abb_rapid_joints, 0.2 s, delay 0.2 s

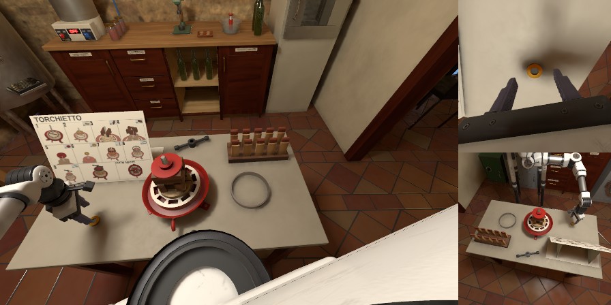R joints -90 90 102 93 90 79 72, 623 377 78, -2 -1 -100, -96 -26 2, 64. Torso joints 687. Base. Camera 242 -25 693, 60 -21 -77, -33 -95 0
MoveAbsJ [-90.1,89.8,102.3,92.8,90.3,78.5,72.1], vmax, fine, tool0;
g_MoveTo 64.5;
Set_torso [686.9];
Set_base [0.0,0.0,0.0];

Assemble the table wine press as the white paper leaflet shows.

MoveAbsJ [-89.7,88.6,103.3,89.7,91.1,77.4,74.3], vmax, fine, tool0;
